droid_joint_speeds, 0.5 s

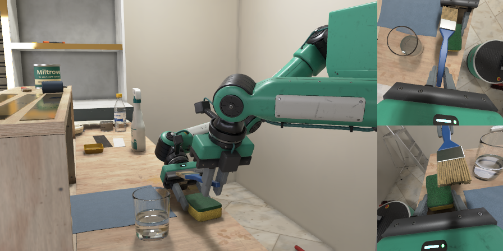R joints 47 8 -44 51 -85 71 -85, 685 36 18, -11 85 -51, 99 14 1, 55. L joints 66 36 -69 76 -95 75 -52, 705 183 108, 6 -37 -93, -100 -5 -5, 17. Torso joints 675. Camera 957 794 351, -31 -94 -17, -95 32 -1

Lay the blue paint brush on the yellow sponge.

[0.00, 0.00, 0.00, 0.00, 0.00, 0.00, 0.00, 0.52, -0.26, 0.07, 0.05, 0.16, 0.05, -0.29, 0.13, 1.00, 0.000]
